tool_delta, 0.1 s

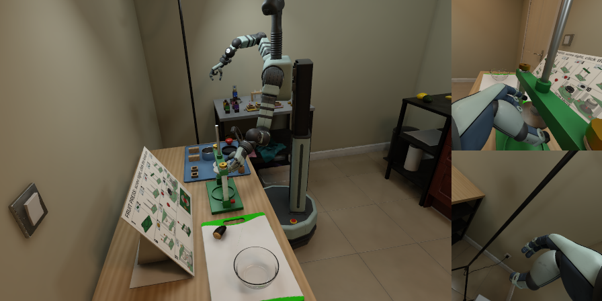R -94 376 1893, -7 99 -9, -100 -7 -1, 40, tips 12 13 104, 20 66 105, 6 66 105, -8 34 55. L -50 543 925, -85 50 -16, -17 3 98, 47, tips 13 1 104, 12 -80 105, 6 -36 62, -8 -34 55. Base. Camera 1529, -3 45 89, 100 7 0

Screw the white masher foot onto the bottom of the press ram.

R500500500500500500499t500500500i500500500m500501500r500500500 L499497501478506512501t500501500i500499500m500500500r500500500 B500500500
